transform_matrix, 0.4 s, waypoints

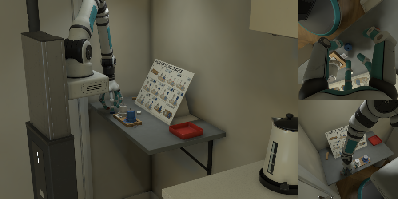R 364 252 49, 1 -5 -100, 99 -12 1, 55, tips 0 -35 147, 65 -21 147, 21 28 147, -21 29 147, -64 -20 147. Base. Camera -678 -1673 792, 53 79 -31, 83 -56 -1
matrix: 0.120 0.993 0.006 0.364 0.991 -0.120 -0.054 0.252 -0.053 0.012 -0.999 0.049; gripper: 0.055; thumb: 0.000 -0.035 0.147; index: 0.065 -0.021 0.147; middle: 0.021 0.028 0.147; ring: -0.021 0.029 0.147; little: -0.064 -0.020 0.147
base: 0.000 0.000 0.000

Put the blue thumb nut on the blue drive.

matrix: 0.120 0.993 0.006 0.365 0.991 -0.119 -0.054 0.251 -0.053 0.012 -0.999 0.042; gripper: 0.043; thumb: 0.000 -0.029 0.147; index: 0.053 -0.018 0.147; middle: 0.017 0.023 0.147; ring: -0.018 0.025 0.147; little: -0.053 -0.017 0.147
